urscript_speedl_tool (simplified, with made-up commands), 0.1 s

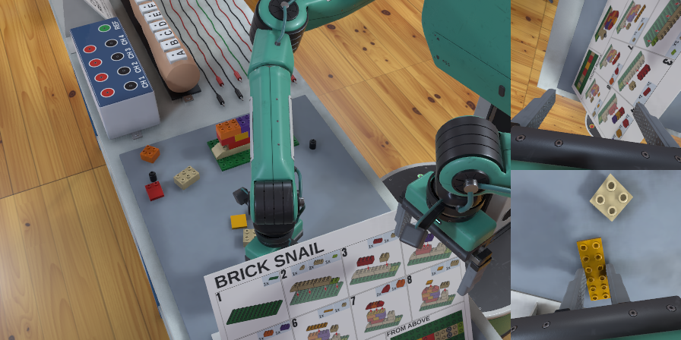R 5 989 613, 0 100 0, 65 0 76, 29. L 226 723 466, -1 100 0, -58 0 81, 110. Base. Camera 1020, -3 75 66, 100 3 0

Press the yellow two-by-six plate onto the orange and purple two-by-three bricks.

right: speedl(in_tool([-0.004, -0.004, -0.004, 0.00, 0.00, 0.00]), a=5)
right: rq_move(255)
left: speedl(in_tool([0.000, 0.000, 0.000, 0.00, 0.00, 0.00]), a=5)
left: rq_move(0)
set_base([0.000, 0.000, 0.00])
